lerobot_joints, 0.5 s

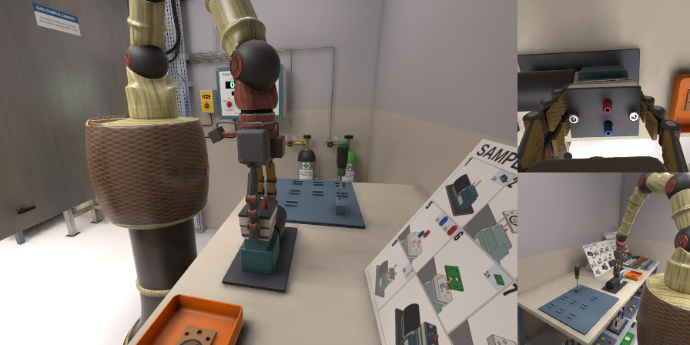R joints 50 28 38 81 0 32 -38, 409 -451 108, 0 0 -100, -22 -98 0, 77. Torso joints 412. Camera 426 -908 336, -4 96 -28, 100 3 -3
{"j1.pos": 50.1, "j2.pos": 27.6, "j3.pos": 38.4, "j4.pos": 81.4, "j5.pos": 0.1, "j6.pos": 32.3, "j7.pos": -37.7, "grip.pos": 59, "t1.pos": 411.7}

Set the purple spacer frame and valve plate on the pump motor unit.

{"j1.pos": 50.1, "j2.pos": 28.3, "j3.pos": 38.0, "j4.pos": 80.6, "j5.pos": 0.2, "j6.pos": 33.1, "j7.pos": -37.9, "grip.pos": 54, "t1.pos": 411.8}
